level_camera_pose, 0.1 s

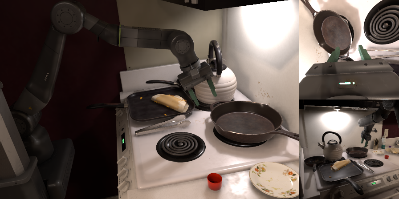R 163 394 796, 37 93 4, -92 37 -10, 60. Camera 557, -5 43 90, 99 10 0
R541598449537593504408537490060

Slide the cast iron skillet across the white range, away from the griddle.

done
